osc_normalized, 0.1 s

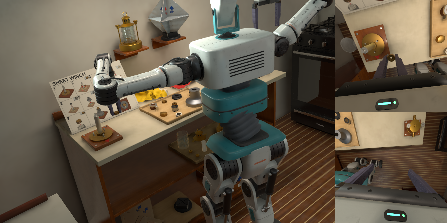R 311 -402 1218, 0 0 -100, 0 -100 0, 128. L 331 481 988, 0 -1 -100, 14 -99 1, 27. Base. Camera -1112 752 1648, 84 -31 -44, -40 -90 -13

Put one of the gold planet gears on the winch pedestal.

[0.000, 0.000, 0.000, 0.000, 0.000, 0.000, -1.00, -0.007, 0.122, -0.038, 0.002, -0.004, 0.016, 1.00, 0.000, 0.000, 0.000]
